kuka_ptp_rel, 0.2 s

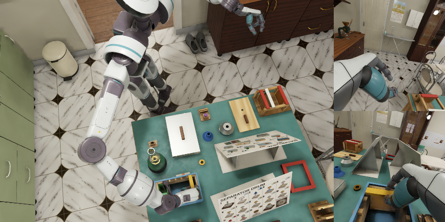R joints 97 90 -119 81 155 -42 -63, 519 -657 137, 0 36 -93, 94 32 12, 0, tips 25 46 154, 31 81 158, 8 43 95. L joints 14 70 -5 130 34 -61 107, 621 371 340, 50 -49 -71, -71 -70 -2, 6, tips 29 -36 154, 30 -81 155, 7 -43 95. Torso joints 558. Base. Camera 538 -828 1661, -19 35 -92, 94 33 -7

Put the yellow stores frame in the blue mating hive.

R: PTP_REL {A1 -0.18, A2 -0.01, A3 -0.05, A4 0.07, A5 0.50, A6 0.06, A7 -0.36}
L: GRIP(5.8)
